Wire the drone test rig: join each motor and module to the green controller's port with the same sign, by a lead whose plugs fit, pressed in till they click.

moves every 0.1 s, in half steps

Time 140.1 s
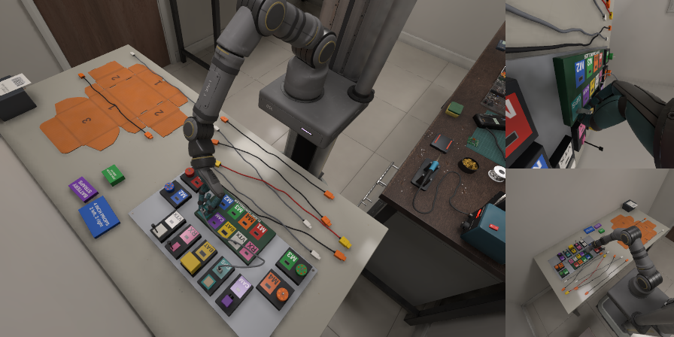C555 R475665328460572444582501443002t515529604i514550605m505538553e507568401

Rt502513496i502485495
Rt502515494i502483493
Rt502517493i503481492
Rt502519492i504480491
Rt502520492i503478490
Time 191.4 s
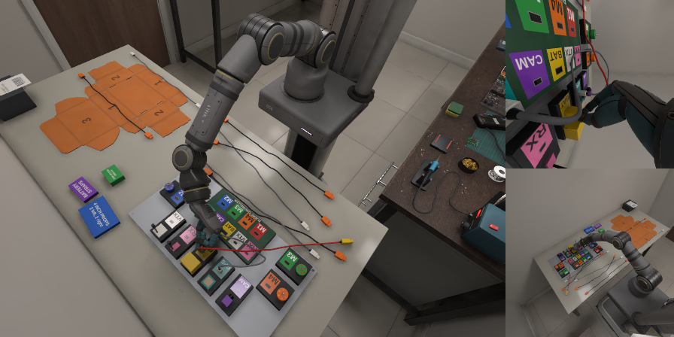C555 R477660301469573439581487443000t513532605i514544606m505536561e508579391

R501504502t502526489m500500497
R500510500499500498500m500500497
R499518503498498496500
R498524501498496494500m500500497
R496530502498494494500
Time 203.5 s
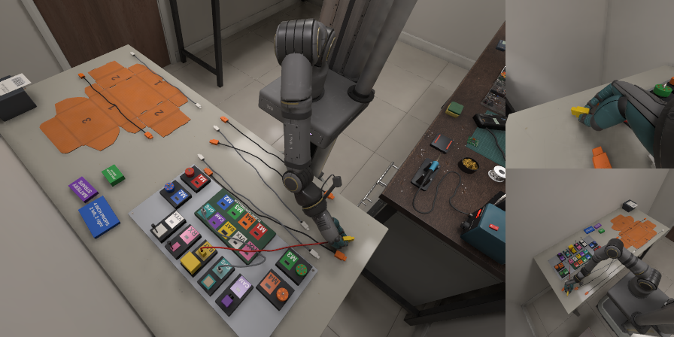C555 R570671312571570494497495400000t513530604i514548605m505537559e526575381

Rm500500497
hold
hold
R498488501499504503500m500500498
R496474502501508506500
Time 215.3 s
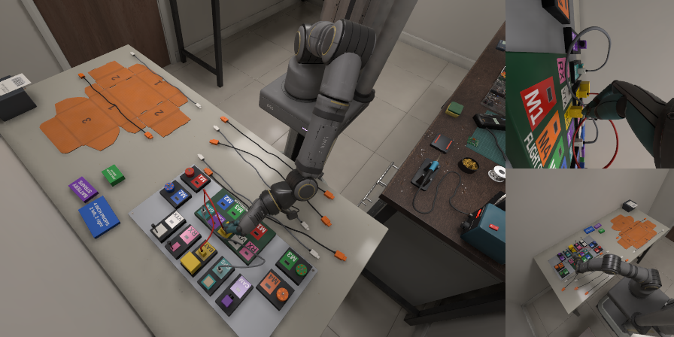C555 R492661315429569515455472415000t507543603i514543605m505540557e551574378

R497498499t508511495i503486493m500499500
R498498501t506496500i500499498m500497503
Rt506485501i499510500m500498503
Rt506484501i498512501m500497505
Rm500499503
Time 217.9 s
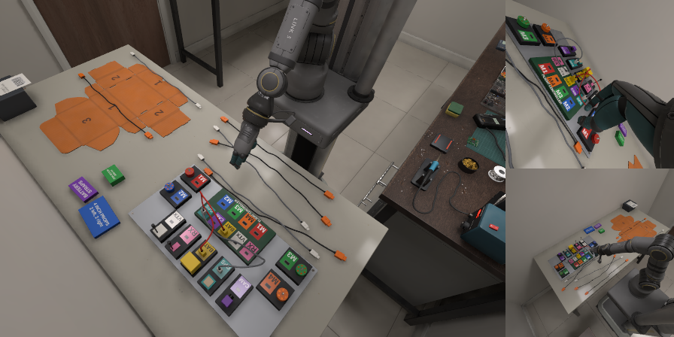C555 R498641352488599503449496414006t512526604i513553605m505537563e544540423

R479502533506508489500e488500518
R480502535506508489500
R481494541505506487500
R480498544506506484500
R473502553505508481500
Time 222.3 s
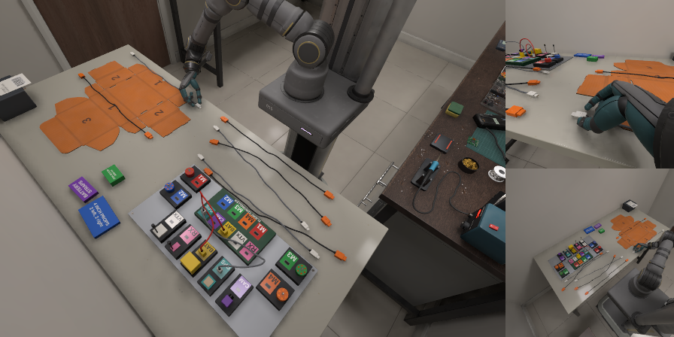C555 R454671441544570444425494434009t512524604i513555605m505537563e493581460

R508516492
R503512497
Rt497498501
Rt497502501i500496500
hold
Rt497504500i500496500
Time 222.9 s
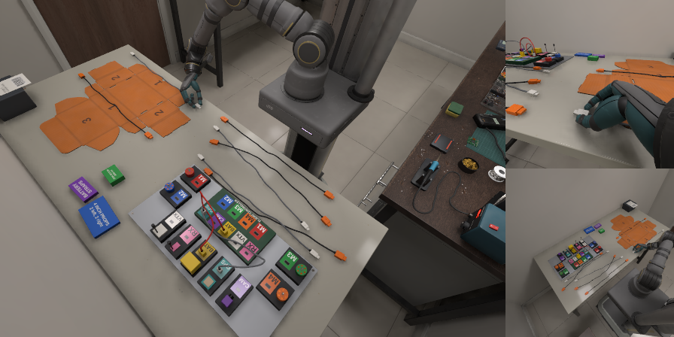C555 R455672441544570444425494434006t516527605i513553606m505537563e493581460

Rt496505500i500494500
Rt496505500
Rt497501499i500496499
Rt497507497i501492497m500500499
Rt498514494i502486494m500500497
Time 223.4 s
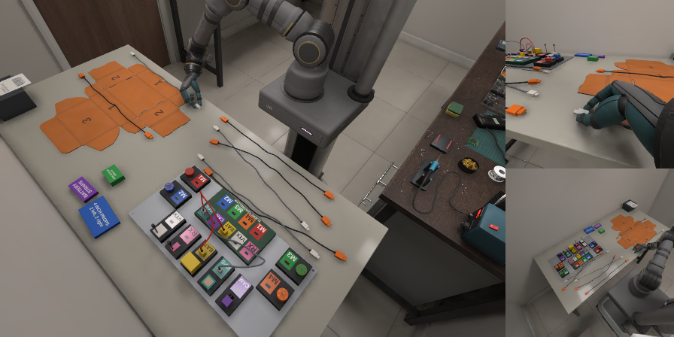C555 R455672441544570444425494434003t516529605i514551606m505537563e493581460

Rt499518493i503482492
Rm500500497
Rm500500497
Ri500482493
hold
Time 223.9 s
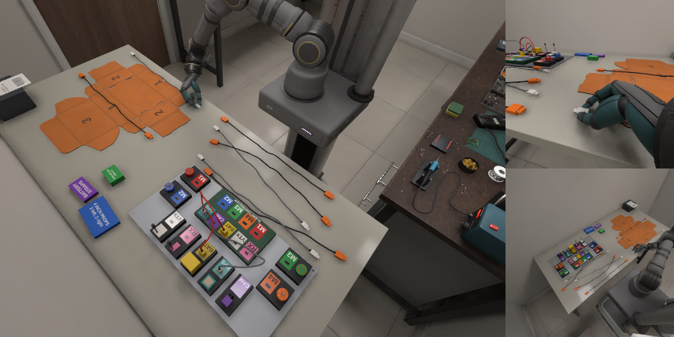C555 R455672441544570444425494434000t517531604i517551606m505537558e493582460

Rt498515495m500500497
hold
hold
Rm500500498
Re511502526
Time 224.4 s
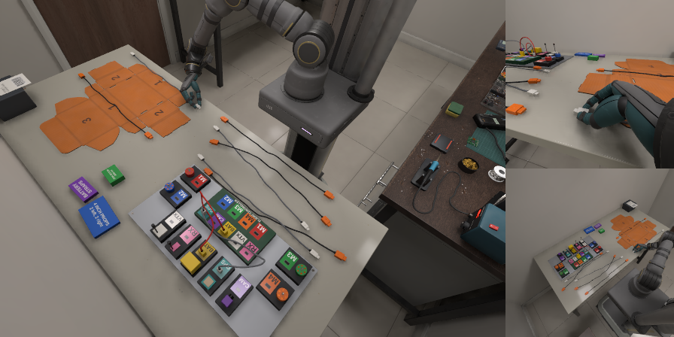C555 R455672441544570444425494434000t517531604i516551606m505537555e493582460

Re525502552
Rm500501498e538506573
Re545512579
Re547522578
Re550528576
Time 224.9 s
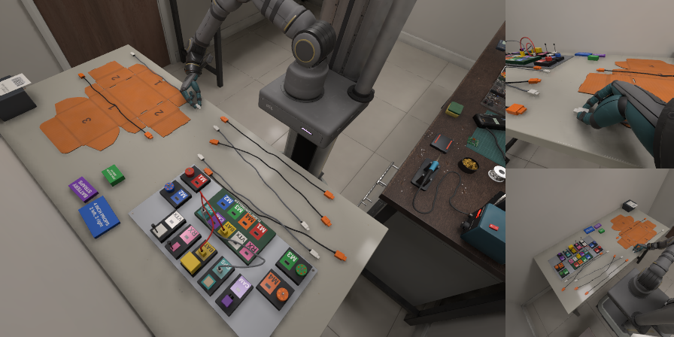C555 R455673441544570444425495434001t517531604i516551606m505538552e500583473

Re551536572
Re548544566
Re551550563
Re551558558
Re551562552
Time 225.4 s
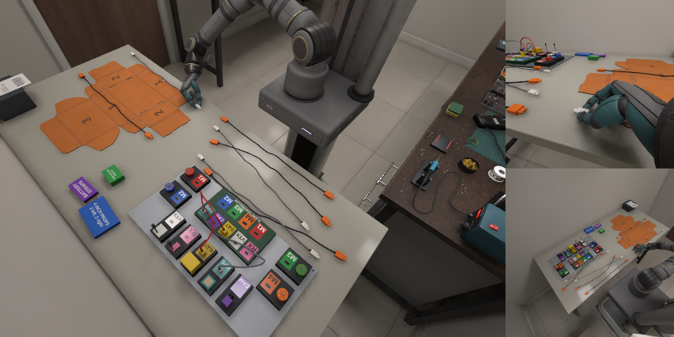C555 R455673441545570444425495434001t517531604i516551606m505538552e510591487

Rt499514494e550570546
R499504498e550576539
R500496500e543558529
R498482501501500502500e527528517
R498448501502496504500e517488508
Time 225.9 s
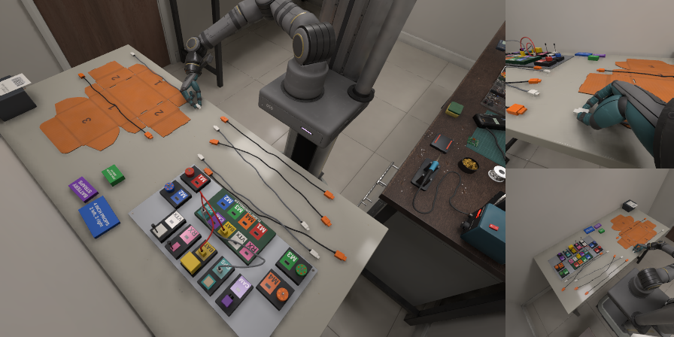C555 R455672441544570444425495434001t516530604i516550606m505538552e519603494

R497410499501492506500t500510497i499487495
R499378498501490508500t500506499i498491497
R499358498500488511500t501508498i500490497
R501348497501486513500t501511496i502489496
R501344497502484514500t501513495i502488495
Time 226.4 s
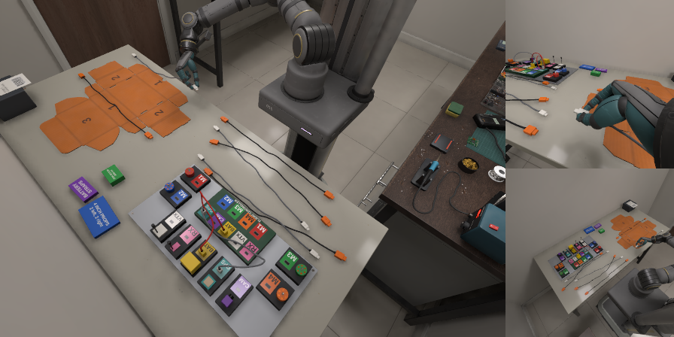C555 R455648441543574448431490429002t517529605i513550605m505538552e523590494

R500342496503484516500t500515494i502486494e523432488
R502340495504484520500t500516494i503484494e524436485
R502342495503484523500i503483493e523442483
R504342494504484524500e520444480
R507342491505482526500t499516494e518446477
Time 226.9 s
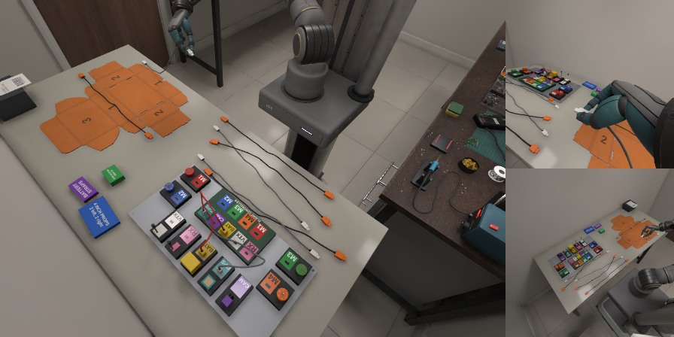C555 R455615441537581455441483421001t518530604i513550605m505538552e528576491

R512342486506480530500e516450476
R521346478506478534500
R530352468505474537500
R543364453506470539500
R558380438504464540500
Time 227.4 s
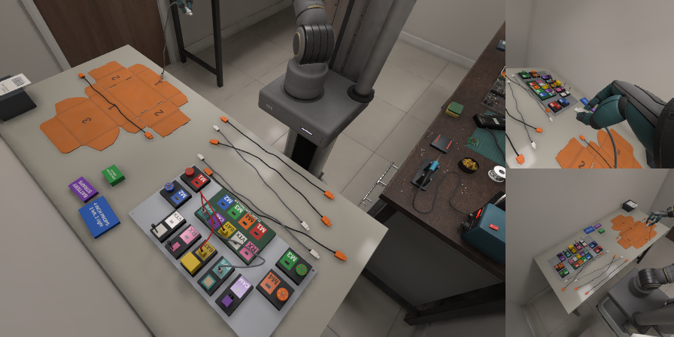C555 R459583436522591464461475412001t517530604i513550605m505538552e532566485

R574404420503460538500e525482492
R589428405502456536500e524492500
R598454394502456534500
R605474389501454532500
R608492386497456529500
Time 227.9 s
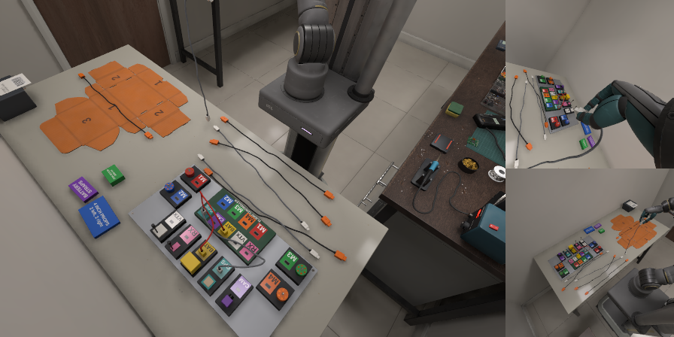C555 R477568417506596471497471404001t517530604i513550605m505538552e538562484

R608504386497456528500
R607514384496456526500e499504503
R605524385496456526500e488502498
R602534384494456527500e480500494
R599544387494458527500t498516494e470498491
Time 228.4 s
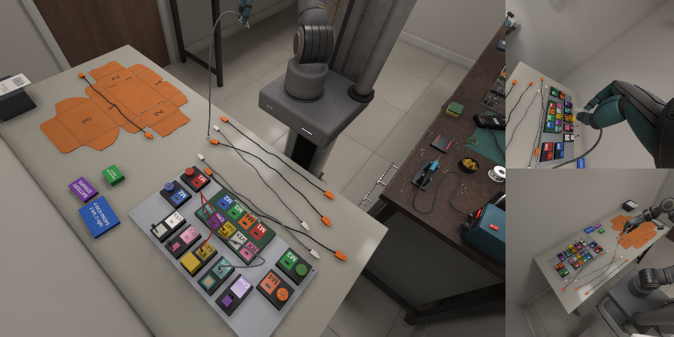C555 R500571393496595470533473409001t517530604i513550605m505538552e537563485

R593554388492458527500e462494484
R588566390492460527500e457488475
R577578390492462527500e450484465
R565588393490464528500e445480454
R551598395490468528500e442476442
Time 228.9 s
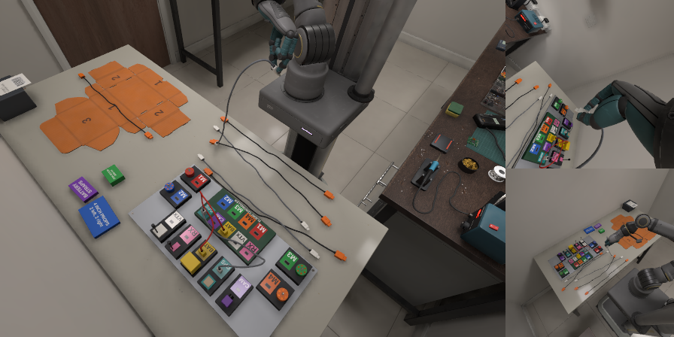C555 R517585370486592463562479424001t517530604i513550605m505538552e528560479

R537606395490472526500e442470427
R522610395491476526500
R509612396491480526500
R498608394491486526500
R489602394489490524500
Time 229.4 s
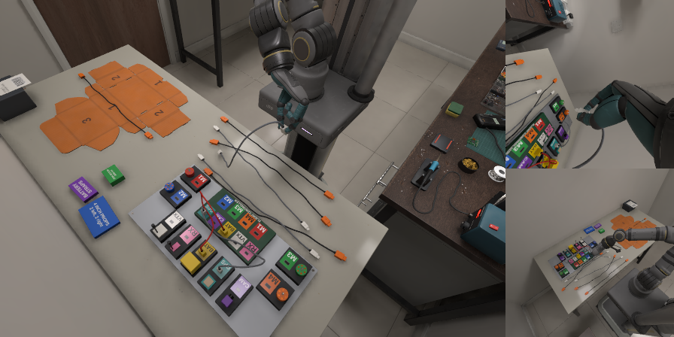C555 R522607348477586455577488438001t517530604i513550605m505538552e516554460

R482594392488494523500
R475590393489496520500
R471584388490500517500
R467580384491502515500
R464576381491504510500
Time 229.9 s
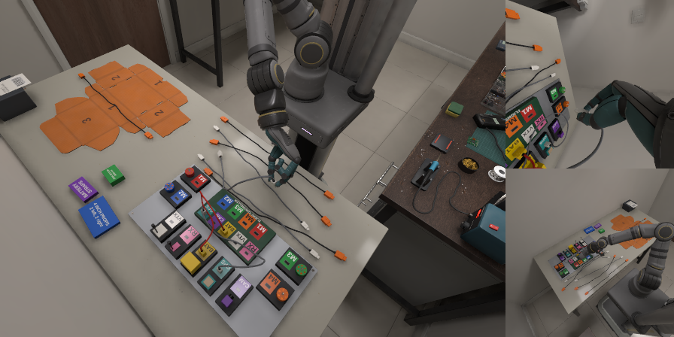C555 R518625325467579448581494441001t517530604i513550605m505538552e506555434

R460576378492504508500
R458576377492504506500
R457578375491504504500
R454582378491504504500
R453588385491502504500
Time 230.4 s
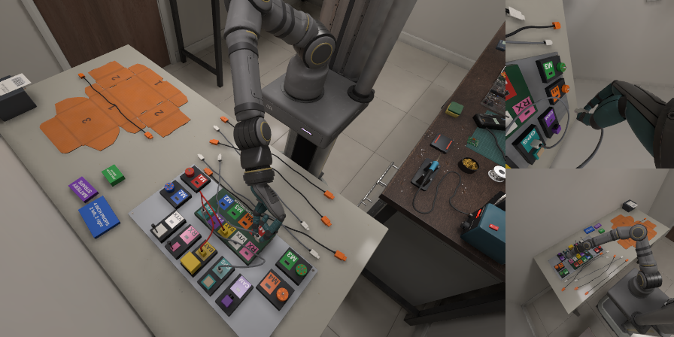C555 R509640299464574444580493440001t517530604i513550605m505538552e499571409

R455594402491504504500t497516494
R458596418491504504500
R466586441493504505500
R474572459495504504500
R481550476
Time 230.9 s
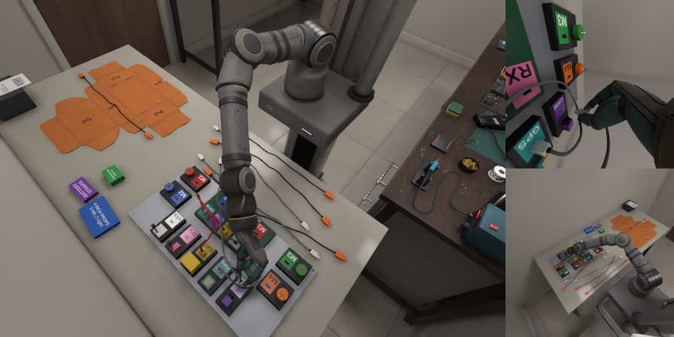C555 R502657282461570440579492439001t514530604i513550605m505538552e498593396

R488530488t500514495i503485494
R494514496t500508498i502490497
R497506499500502500500t500507498i501492497
hold
hold
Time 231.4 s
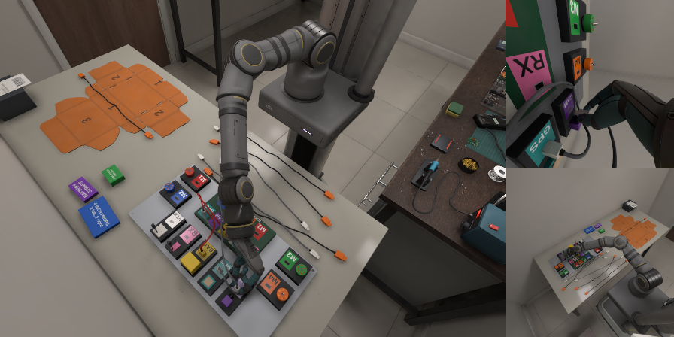C555 R500661280460570441578492438002t514529605i513550605m505538552e498597394

Ri501492498m500500501
hold
hold
hold
R499498503
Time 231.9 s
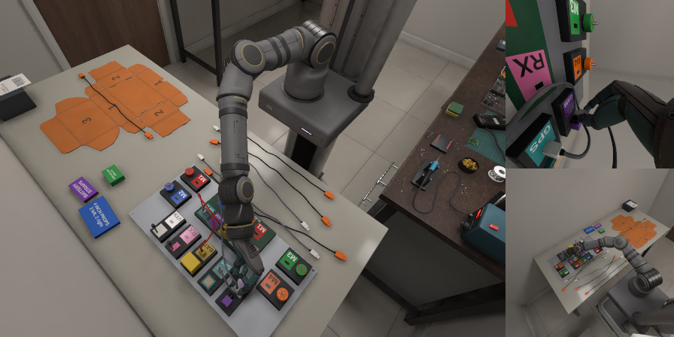C555 R500661280460570441578492438002t514529605i513550605m505538553e499597394

hold
hold
R499500503
Rt501508497
hold
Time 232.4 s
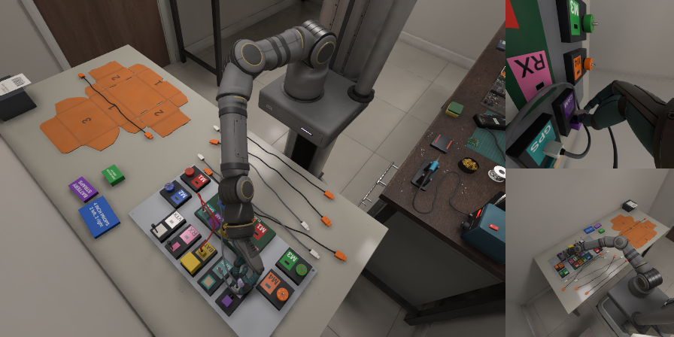C555 R500661280460570441578492438002t514529605i513550605m505538553e498597394

hold
Rt499508497
hold
hold
hold
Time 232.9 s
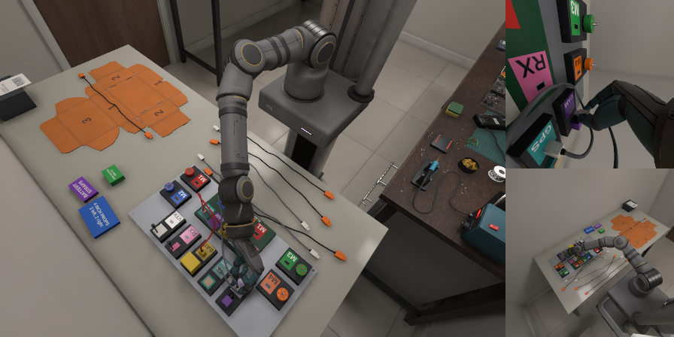C555 R500661280460570441578492438002t514529604i513550606m505538553e498597394

hold
hold
hold
hold
hold
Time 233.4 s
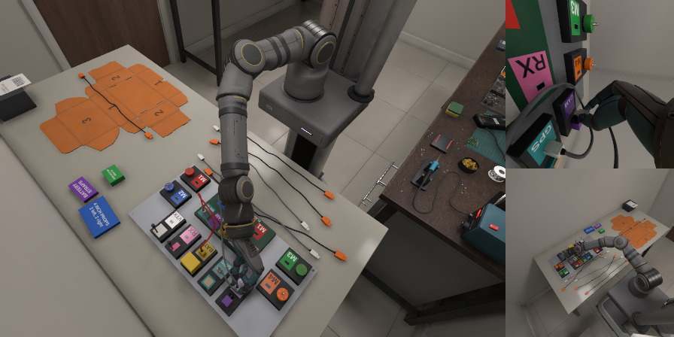C555 R500661280460570441578492438002t514529604i513550606m505538553e498597394

R500498500506496498500
R501500502512494497500
R501502502517492495500
R503504501517492495500
R501506502
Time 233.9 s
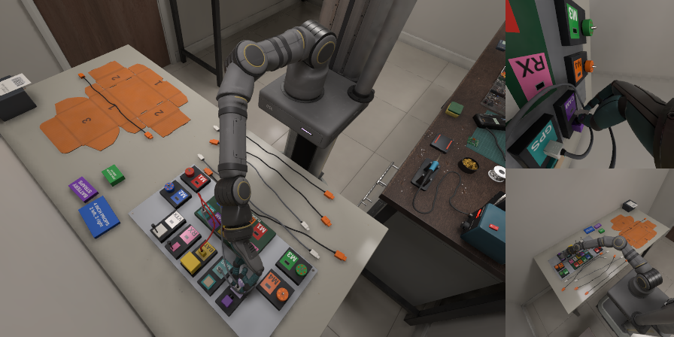C555 R501662280464575445580495440002t514529604i513550606m505538553e500596393

R501506502506496498500
R501506502
R500506500499500498500
R498508501498504496500
R498508501496504495500
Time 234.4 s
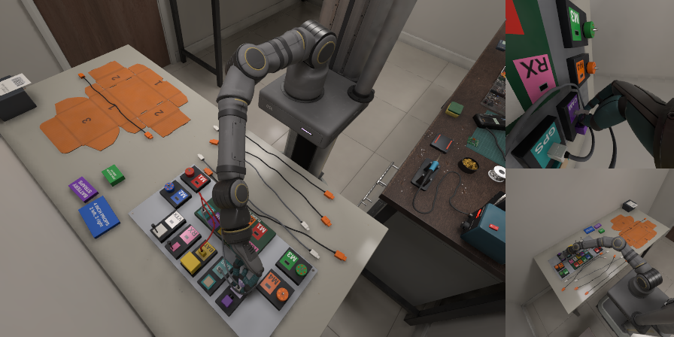C555 R501664280466577446581495441002t514529604i513550606m505538553e500598392

R498506501497504497500
Rt500509498i502490497
Rt500511497i502489496
Rt500513496i502487495
Rt501514495i503485494
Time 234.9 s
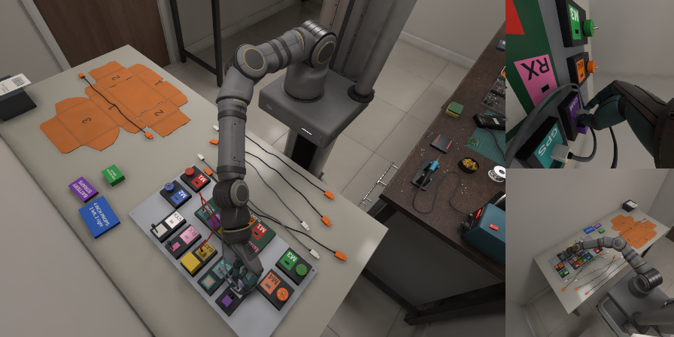C555 R501664280465576445579493440002t513530604i513550605m505538553e500599392

Rt501516495i503484494
Rt502517494i503482493
hold
hold
Rt502517493
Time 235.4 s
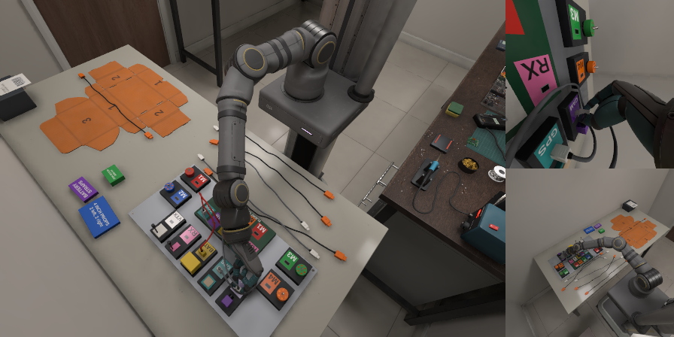C555 R501664280465576445579493440001t513530604i514550606m505538553e500599392

hold
hold
hold
R499504503496506500500t502519492i503479491
R499506503491512500500t502521491i503477490
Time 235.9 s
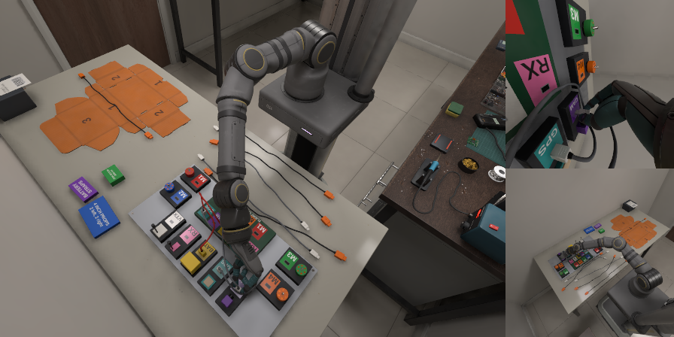C555 R501664280465576445579493439001t513531604i513550606m505538553e500599393

R497508503490514498500t502522491
R497510503492510497500
Ri504477489
hold
hold
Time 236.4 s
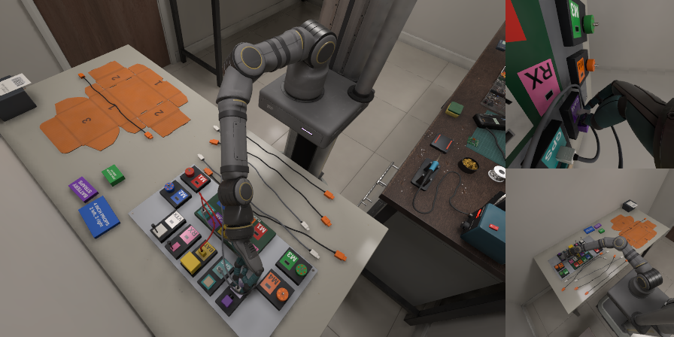C555 R501665281463574444575488435000t511531604i514551606m505538553e498599394

hold
hold
R494512502499500498500
R493516503497498497500t505525488i505473486
R493518503t505526488i505472486
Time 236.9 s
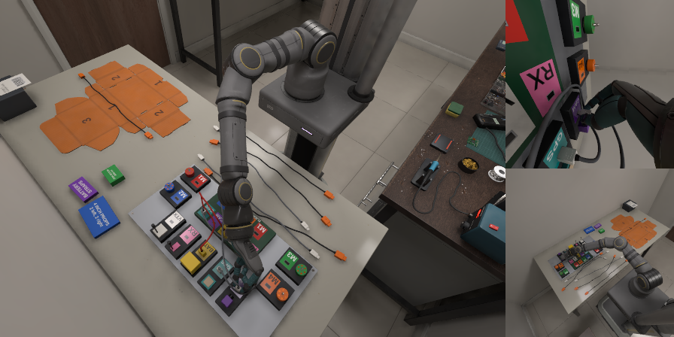C555 R501665281463573443575487435000t510532604i513551606m505538553e498600395

R492518501
R492518501500500500500t506525488
R492518501i506471485
R492518501
hold
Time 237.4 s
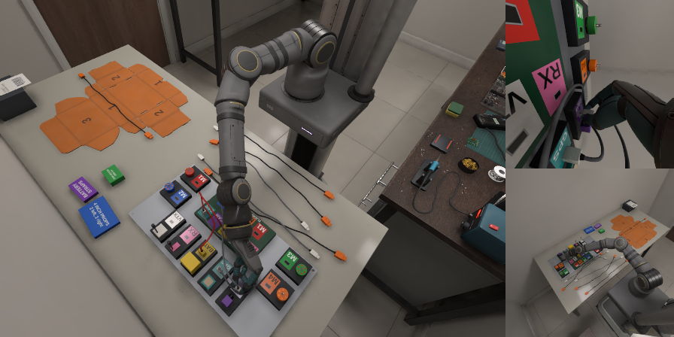C555 R501666281464573441575485436000t508534603i513552606m505538553e497602396

hold
R494514501503500501500
hold
hold
hold
R497504497507496506500t508519492i505474488
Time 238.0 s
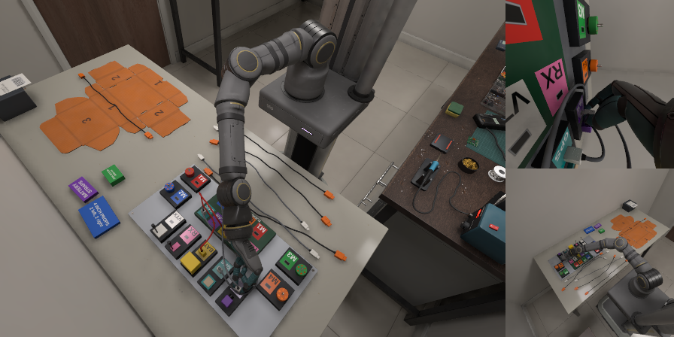C555 R501666281464573441575486436000t507534603i513552606m505538553e497603396

R502496495511492510500t507516494i504477491
R501494493511492510500t507514495i504479492
Rt507513496i503481493
Rt506512496i501483494
R498500501
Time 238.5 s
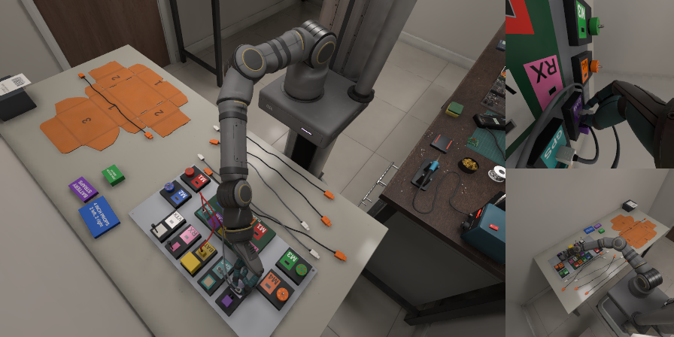C555 R501665281462574444578493438000t509532604i514551606m505538553e499599393

Rt505512496i501485495
hold
hold
R500500500501498502500t506518494i504480492
R500498500t506520492i504478490
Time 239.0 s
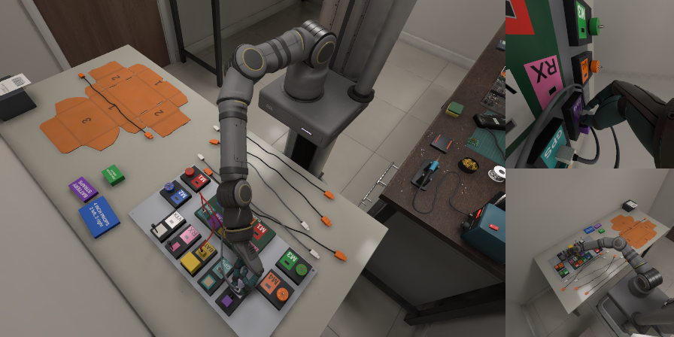C555 R501665281462574444579493439001t509531604i513550606m505538553e499599393

R502494499502496504500t506521492
R502492499503496503500t505518493i503481492
Rt505512496i502487495m500500499
Rt505509497i497490496
hold
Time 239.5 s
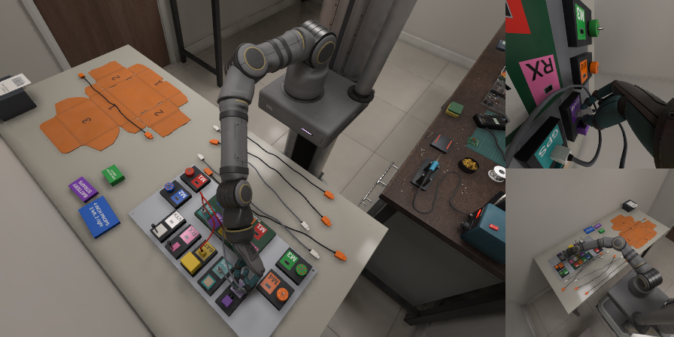C555 R501665280462574444580496440000t507532603i518549606m505538552e500598392

hold
hold
hold
R498490501502498499500t503510498i501490497
R498482501504498498500t503509498m500500501
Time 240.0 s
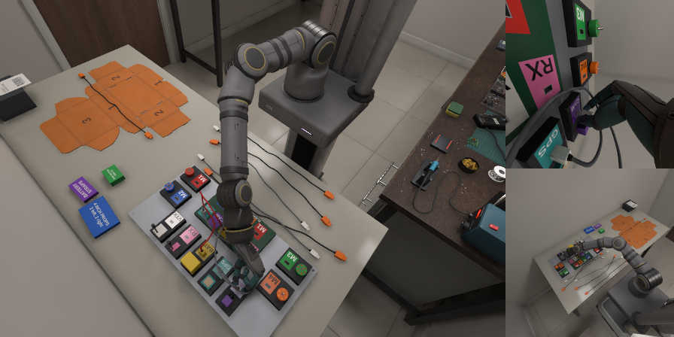C555 R501664280462574444580496440002t510529604i514550606m505538552e500597392

R496480502505498496500t503509498i501491498
R496484502507498495500t503508498m500500502
Ri501492498
Ri501492497m500499502
hold
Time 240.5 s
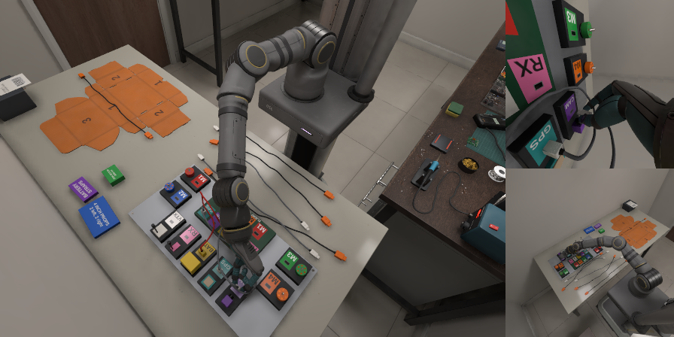C555 R501662281465577447581496441002t511529605i514550606m505538554e501596392

Rt502507498
Rm500500501
hold
hold
R502486506t501508498
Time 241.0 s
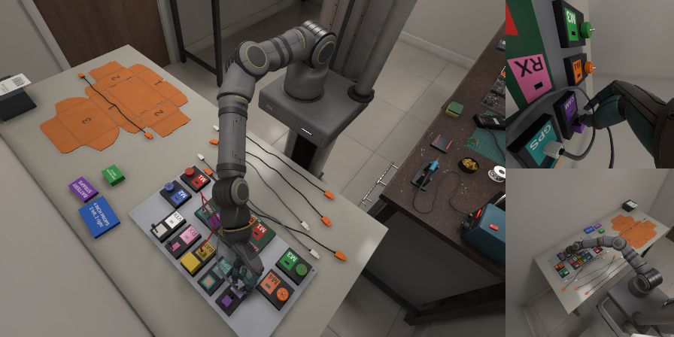C555 R501662281465577447581496441002t512529605i514550606m505537556e501596392

R508470509i501493498
R524444525506504498500
R539428540513508494500
R553426551523518488500
R560436557530528483500t502509497i501491497e571370508
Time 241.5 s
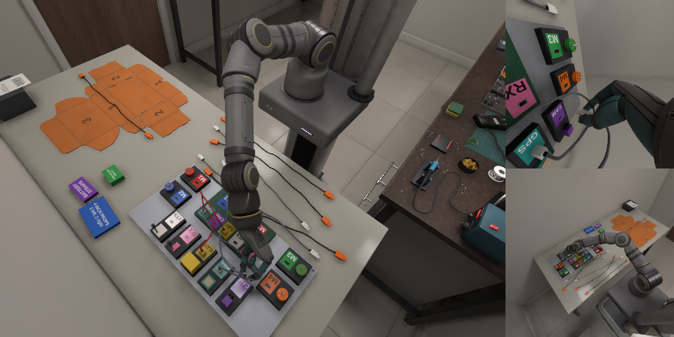C555 R506651286465581453578497438002t512529605i514550606m505537556e503582395

R563448555531538480500t502510497i501490497m500500499e590380502
R561456554531544480500t502511496i501488496m500500498
R559466551528548479500t502512496
R558472549524552479500t502513496i502486496m500501498
R557480547518554477500t502511497i502488496
